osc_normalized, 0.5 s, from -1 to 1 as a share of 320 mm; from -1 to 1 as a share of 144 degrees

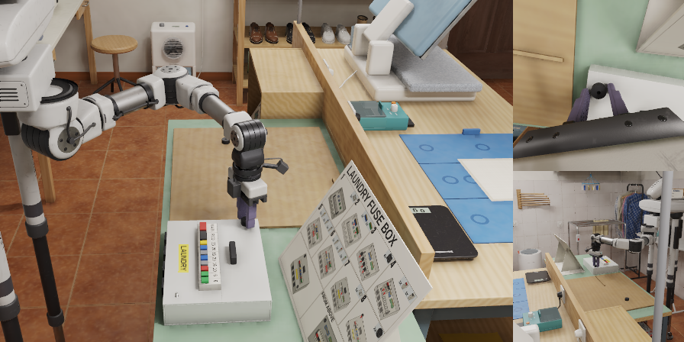R 677 -64 77, 1 0 -100, 39 -92 0, 33. Base. Camera 555 -1221 881, 11 86 -50, 99 -10 4

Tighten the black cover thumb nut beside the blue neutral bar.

[0.000, 0.000, 0.000, -0.005, -0.003, 0.434, 0.39, 0.000, 0.000, 0.000]
